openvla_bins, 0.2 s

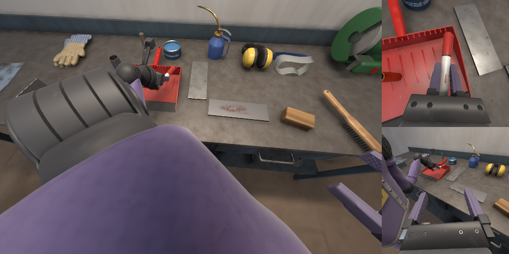R 226 66 170, -53 -70 49, 85 -48 22, 68. L -108 -197 507, 35 -30 89, 89 40 -21, 16. Camera 440, 0 -45 -89

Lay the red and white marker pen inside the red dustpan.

128 128 128 128 128 128 255 121 131 134 128 126 125 1
